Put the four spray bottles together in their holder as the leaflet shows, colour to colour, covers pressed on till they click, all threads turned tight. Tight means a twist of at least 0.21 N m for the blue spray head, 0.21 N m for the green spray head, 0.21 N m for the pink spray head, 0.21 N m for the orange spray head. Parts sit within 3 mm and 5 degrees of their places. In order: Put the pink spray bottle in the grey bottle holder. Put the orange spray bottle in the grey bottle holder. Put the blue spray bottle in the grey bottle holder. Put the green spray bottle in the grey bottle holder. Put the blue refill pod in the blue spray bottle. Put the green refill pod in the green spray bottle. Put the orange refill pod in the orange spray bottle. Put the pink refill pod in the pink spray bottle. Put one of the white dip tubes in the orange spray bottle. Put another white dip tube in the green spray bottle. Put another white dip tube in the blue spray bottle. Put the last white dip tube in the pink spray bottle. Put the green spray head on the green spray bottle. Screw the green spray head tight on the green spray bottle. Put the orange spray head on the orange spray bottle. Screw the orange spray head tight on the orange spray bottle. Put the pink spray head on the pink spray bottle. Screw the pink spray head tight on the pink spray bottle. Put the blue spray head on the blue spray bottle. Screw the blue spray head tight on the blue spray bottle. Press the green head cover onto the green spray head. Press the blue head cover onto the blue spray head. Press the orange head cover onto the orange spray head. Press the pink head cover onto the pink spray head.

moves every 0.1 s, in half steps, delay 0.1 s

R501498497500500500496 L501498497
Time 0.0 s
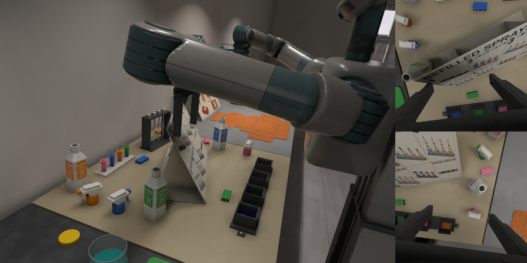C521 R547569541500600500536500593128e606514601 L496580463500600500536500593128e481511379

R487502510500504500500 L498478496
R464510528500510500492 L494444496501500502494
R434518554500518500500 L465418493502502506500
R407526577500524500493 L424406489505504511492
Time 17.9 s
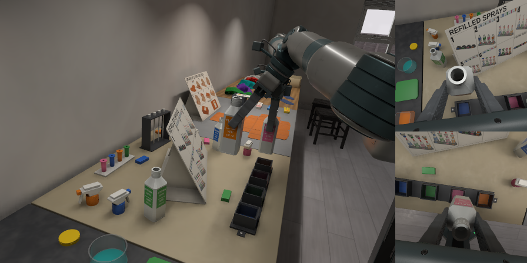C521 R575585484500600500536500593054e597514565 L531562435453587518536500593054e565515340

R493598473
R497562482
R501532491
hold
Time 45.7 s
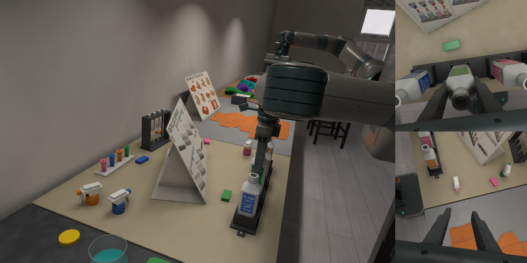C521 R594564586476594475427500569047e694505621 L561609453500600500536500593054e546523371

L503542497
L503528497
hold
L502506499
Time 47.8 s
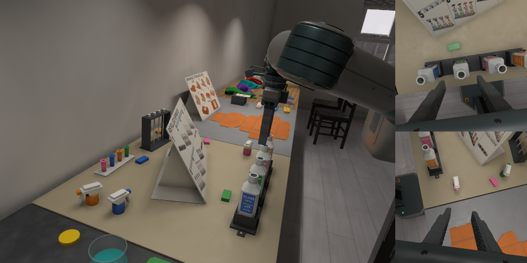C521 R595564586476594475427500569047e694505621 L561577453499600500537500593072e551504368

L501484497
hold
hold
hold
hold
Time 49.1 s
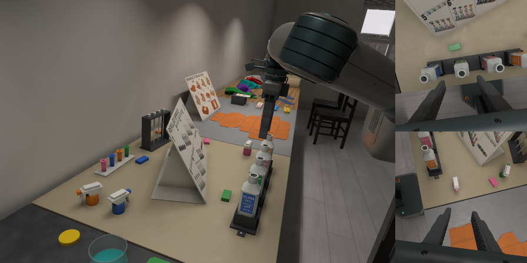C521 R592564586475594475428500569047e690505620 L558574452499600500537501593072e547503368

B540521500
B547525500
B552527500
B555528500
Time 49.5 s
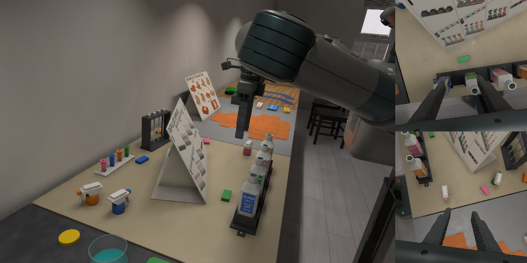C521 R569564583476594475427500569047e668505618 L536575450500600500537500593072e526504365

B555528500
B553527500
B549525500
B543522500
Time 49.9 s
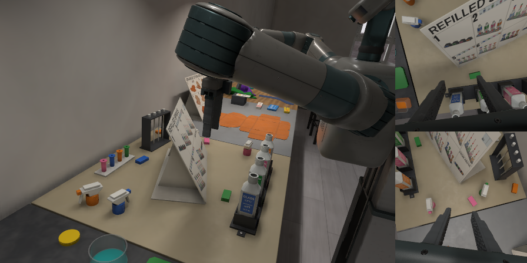C521 R544564581476594475427500569047e644505615 L511575448500600500537500593072e501503363

B535518500
B525513500
B515508500
hold
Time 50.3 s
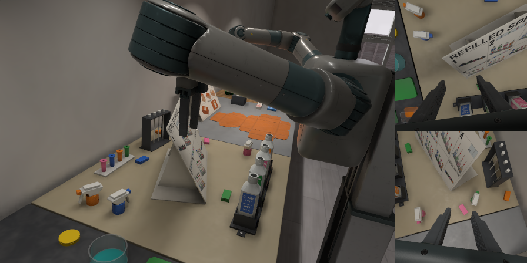C521 R531564579476594475427500569047e632505614 L498575446500600500537500593072e489503362

hold
hold
hold
hold
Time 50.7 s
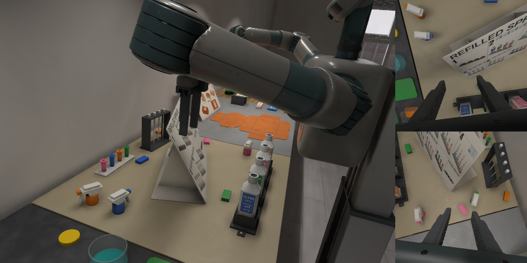C521 R532564579476594475427500569047e632505614 L499575446499600500537500593072e489503362

hold
hold
hold
hold
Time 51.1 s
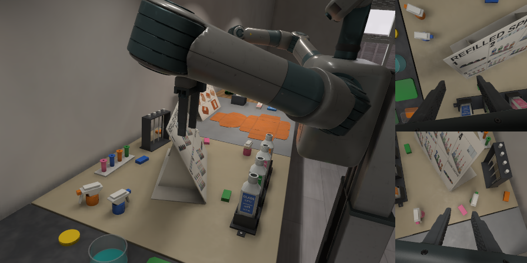C521 R531564579476594475427500569047e631505614 L498575446500600500537500593072e488503362

hold
hold
hold
L496468502500498500500
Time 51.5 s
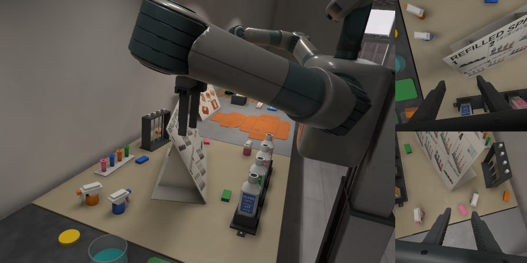C521 R532564579476594475427500569047e631505614 L498575446500600500537500593072e488503362

L486440508501492502496
L454424530503478507500
L419434554503462512494e496462547
L384464576504448515500e488470573
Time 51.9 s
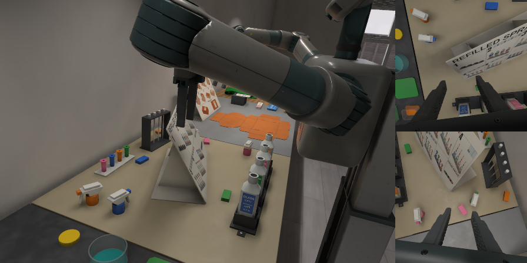C521 R532564579476594475427500569047e631505614 L493566450497600501529500596064e489499364

L363496587503440518496e479482594
L357522592502436519500e474498607
L356542590500434520496e472510617
L359558587498436520500e471522626
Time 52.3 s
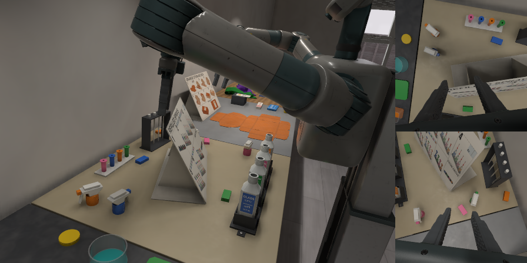C521 R532564579476594475427500569047e631505614 L472567464489599499496501600056e486497379

L363574582498438520497e473534629
L373590578498442520500
L379604573498444520497
L386614568495448519500
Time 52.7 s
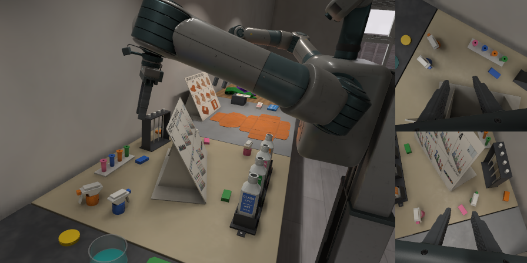C521 R532564579476594475427500569047e631505614 L451579476481598492465501594050e482503399

L389620565494450518497
L392624563494450516500
L398626561494452516500
L408630555493456514500
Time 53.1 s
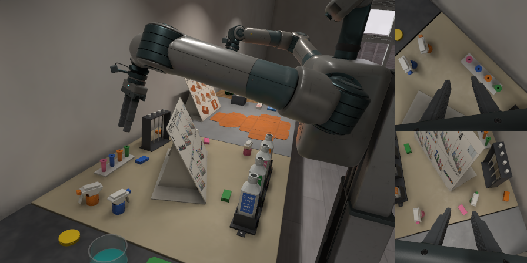C521 R532564579476594475427500569047e631505614 L434597487478596482441501581047e481516420

L424632546494464511500
L448620531495476509500
L470602517499486507497
L487568506500494504497
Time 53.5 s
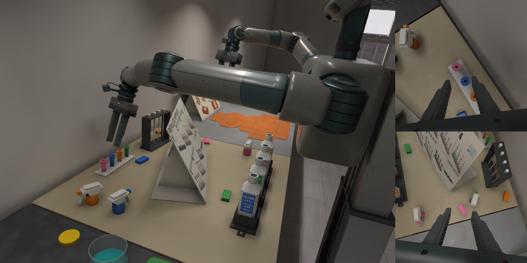C521 R532564580476594475427500569047e631505614 L424616493478594475429501570044e485532439

L496538500
hold
hold
hold
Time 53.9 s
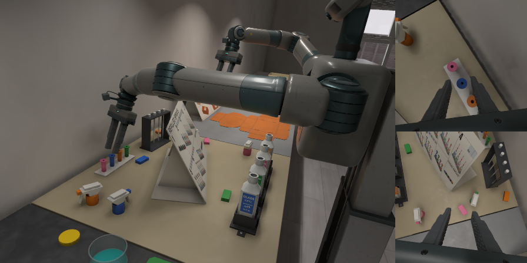C521 R532564579476594475427500569047e631505614 L423621493477594475428500569044e485536441

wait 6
L503496497
hold
hold
hold
L503514497
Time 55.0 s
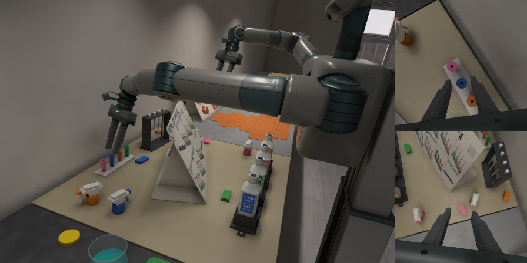C521 R532564579476594475427500569047e631505614 L424621494477594475428500569044e485536441

L501528497
L501540497
L502538499
L502526499501500502500
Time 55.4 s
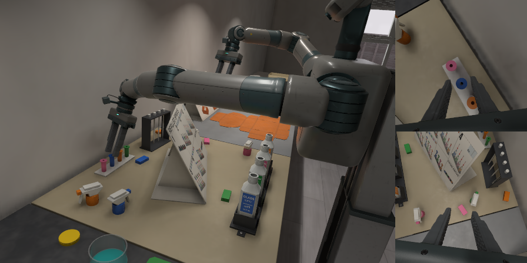C521 R532564579476594475427500569047e631505614 L424626494477594475428500569044e486539442

hold
L503504497
hold
hold
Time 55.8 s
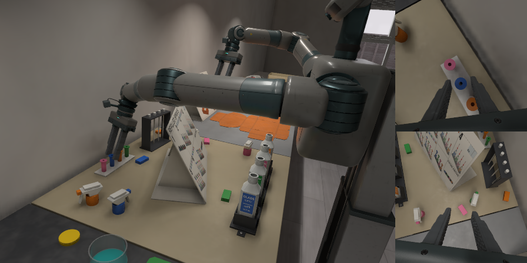C521 R532564579476594475427500569047e631505614 L424628494476594476428500569044e486540442

hold
L503498497500500500477
hold
hold
hold
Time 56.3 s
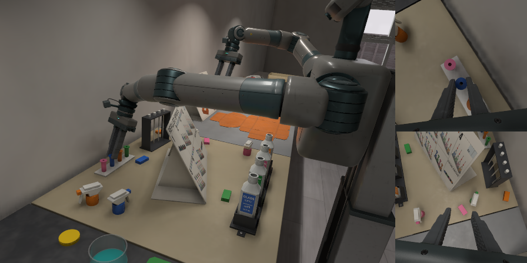C521 R532564579476594475427500569047e631505614 L424628494476594475428500569025e486540442

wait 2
R473490479 L501468497
R441480460 L504436494
R402468433 L510394483500498500500
R374462415 L519372464500496500500
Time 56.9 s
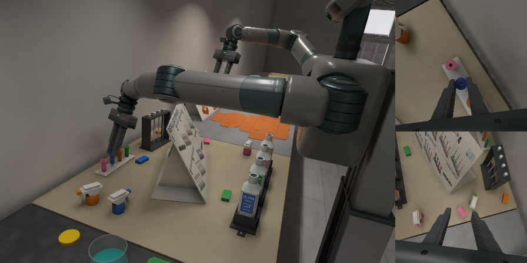C521 R525562576476594475428500569047e624501612 L424621494476594475428500569025e485535440

R356466403e338426447 L534370433500494500500e474394413
R348474398 L551380406499490498500
R345490397 L565394383499488498500
R345506397 L575408370499488498500
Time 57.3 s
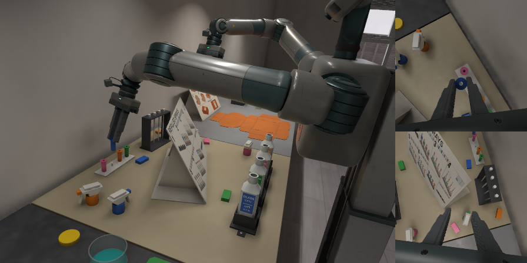C521 R502558561477594475427501569047e599490604 L430602482476594475425499567025e481519423

R345526397 L578418362499486498500
R346546400 L581426359499486498500
R352568404501502502500 L582432356498486496500
R359584408 L582436356498486496500
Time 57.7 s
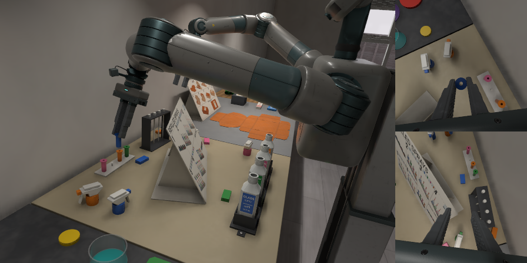C521 R479564546477594475427501569047e574489592 L441590462478594473421499562025e480507400

R370602414 L583442354498486496500e525454359
R377616420 L585446353499484498500
R385626425 L587452352499484498500
R389634430 L587458352499484498500
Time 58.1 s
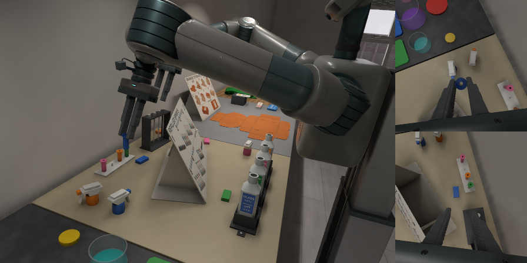C521 R459580533477594475428501569047e553499579 L453582440480594472417499556025e485500377

R393638433 L584468355499486498500
R394640435 L579480364498486496500e548500373
R399640437 L562506395
R408638443 L543530432
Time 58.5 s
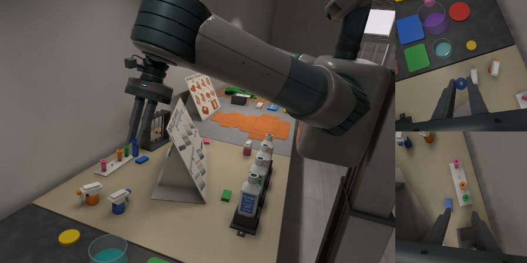C521 R442601522477594475428501569047e537516564 L465578419482594471413499550025e492499356

R433626459 L524534466497496499500
R457608477
R482572493
hold
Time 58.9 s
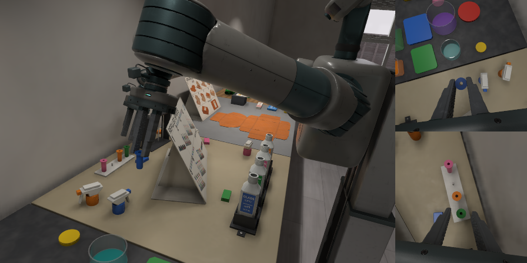C521 R433619517477594475428501569047e529531553 L467583414483594470413500548025e493502353

R503514501
hold
hold
hold
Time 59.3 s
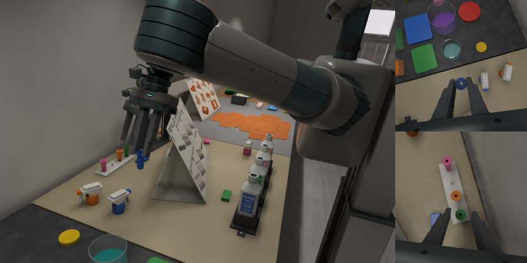C521 R433621516476594475428500569047e529533552 L468583414483594470412500548025e493502353

hold
R503496503
L503498503
L504498505
L503498507
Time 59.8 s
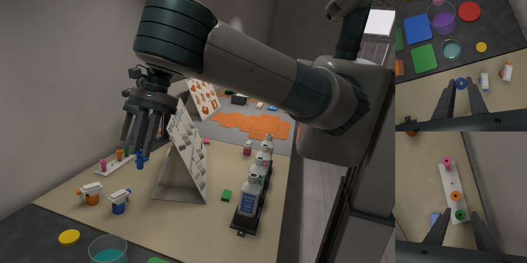C521 R433621517476594475428500569047e529533552 L467583414483594470412500548025e493502353

hold
hold
hold
hold
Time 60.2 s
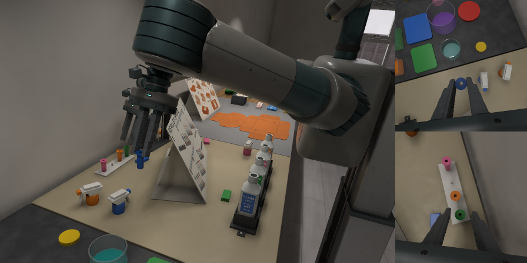C521 R433621517476594475428500569047e529533552 L467583415483594470412500548025e493502353

R504514500
R504528500
R507540501
R507538501
R506526499
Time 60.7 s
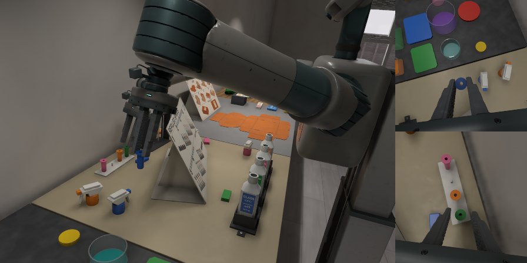C521 R433625517476594475428500569047e529536552 L467583415483594470412500548025e493502353

R504512500
hold
hold
R504498500500500500475
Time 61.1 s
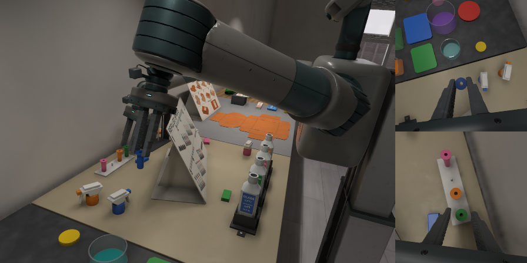C521 R433628517476594475428500569047e529537551 L467583415483594470412500548025e493502353

hold
hold
hold
R503498501
hold
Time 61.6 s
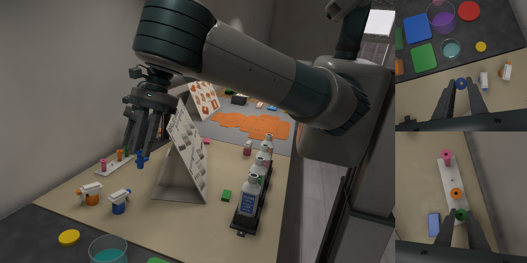C521 R433628517476594475428500569025e528537551 L467583415483594470412500548025e493502353

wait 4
R506498504
hold
R507498506
hold
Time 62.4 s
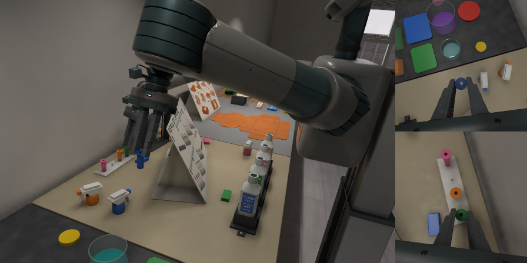C521 R433628517476594475428500569025e529537552 L467583415483594470412500548025e493502353

hold
hold
hold
R504466500 L533494512
R505432502500498500500 L566490526
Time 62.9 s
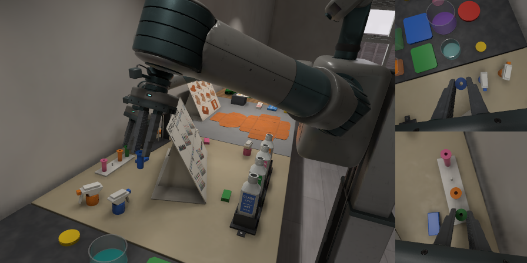C521 R433628517476594475428500569025e529537552 L468583415483594470412500548025e493502354

R511384504500492500500 L607486548e489472546
R519354509500484500500 L635482566e483462572
R538338518500468500500 L648480582e478454601
R555334527500454500500 L650482597e475452630
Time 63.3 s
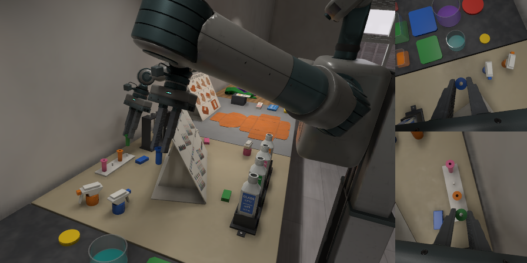C521 R435609518478594474423500564025e531525556 L485581424482594470413499549025e491496362

R574340536500436500500 L644482608e478450651
R591348544500420500500 L638482619e484452670
R604358551499404498500 L629482630e494454683
R617364559499394498500 L623482635e505458689
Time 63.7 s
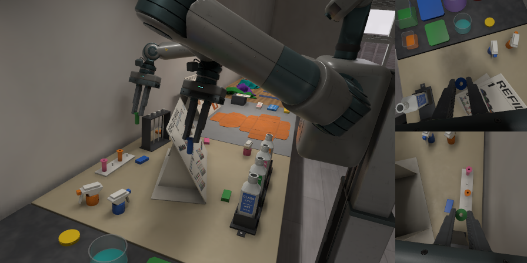C521 R447585524489594468405499532025e538513565 L506578441482594469413499549025e488488387

R624370562499388498500 L617488637e516468689
R629376567499384498500 L610496629e522480680
R634388569499380498500 L587520602e516504645
R635400573499378498500 L559540566e507522603
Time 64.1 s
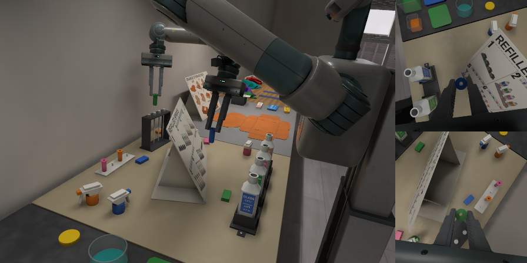C521 R465566534509594468404499473025e544506571 L522577461483593469412500548025e491483415

R636420574499376498500 L530540535
R633438576501374497500e542466532 L513528514
R632462579501374497500e549452533
R632480580501374497500e558440534
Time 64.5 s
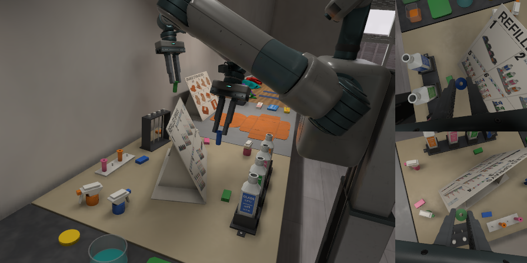C521 R485556546526594480440499420025e551499577 L526583465483594469412500548025e491486423

R631504583500374496500e569442538 L504500498
R629522584500376496500e576462550
R627544583501376497500e580488564
R622558583501376497500e587512576
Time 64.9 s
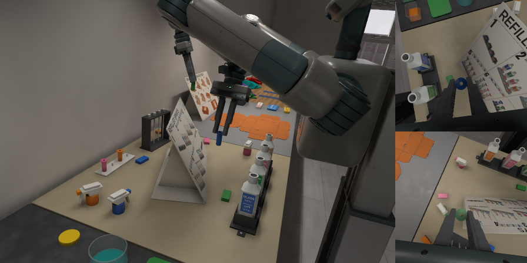C521 R505558559533594501502500400025e564492585 L526583465483594470412500548025e491486423

R622568581499376498500e594528584
R617572580499376498500e602538585
R613578576499380498500e607546583
R603584567501390497500e607552576
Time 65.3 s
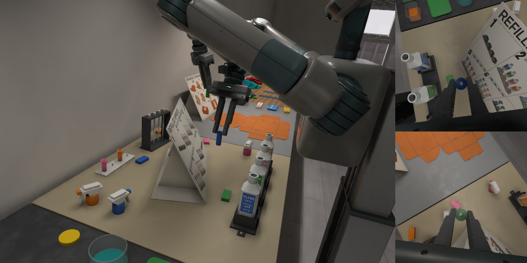C521 R523569572526594521563500422025e580496599 L526583465483594470412500548025e491486423

R577584548501416497500
R549578529499446498500
R524556511
hold
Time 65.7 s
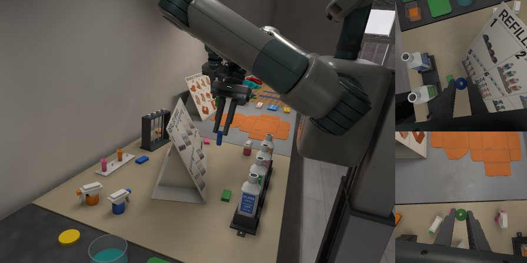C521 R533581579517594530587500450025e590504606 L526583465483594469412500548025e491486423

R504512498500496500500
hold
hold
hold
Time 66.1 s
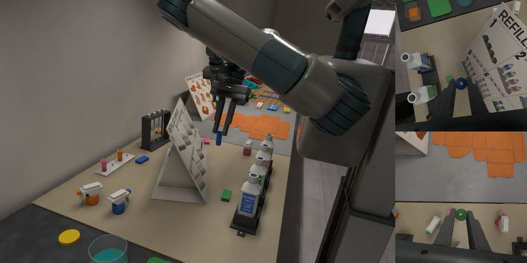C521 R533583579516594530588500452025e591505607 L526583465483594470412500548025e491486423

hold
hold
R500496496 L500498496
R499496492 L499500492
hold
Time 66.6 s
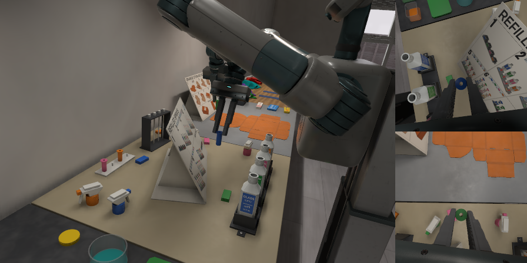C521 R533583579517594530588500452025e590505607 L526583465483594470412500548025e491486423

hold
hold
hold
hold
B497503500
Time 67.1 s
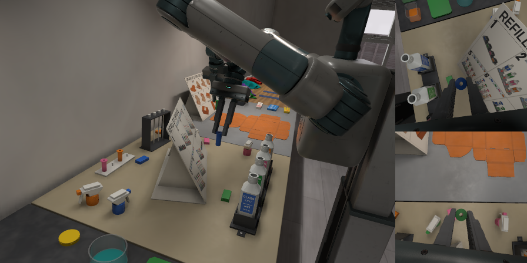C521 R533583579516594530588500452025e590505607 L526583465483594470412500548025e491487422

B488509500
B476518500
B465527500
B457534500
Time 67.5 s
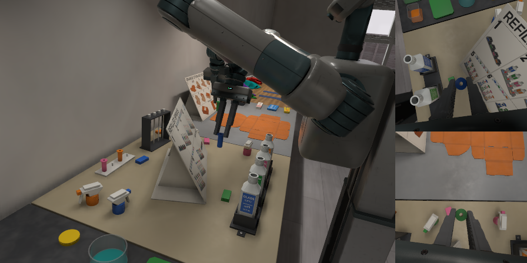C521 R536584573517594529588499452025e596504597 L529583459484594469412501548025e497486413

B452538500
B451538500
B454536500
B460531500
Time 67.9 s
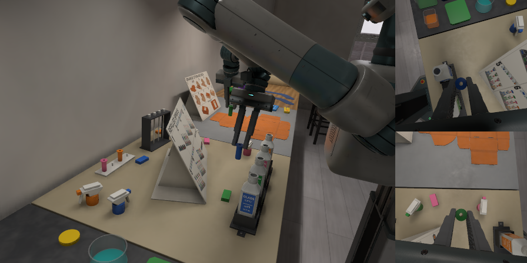C521 R550582549516594530588500452025e608505576 L543583435483594470412500548025e509486391

B469524501
B480516501
B491507500
hold
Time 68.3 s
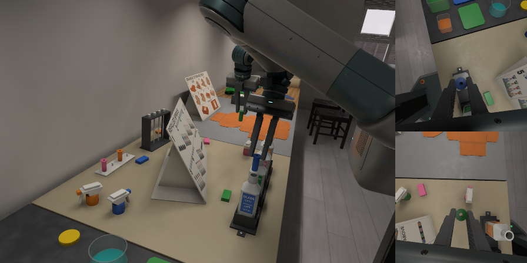C521 R557582536516594530588500452025e614505565 L550583422483594470412500548025e516487380

hold
hold
hold
hold
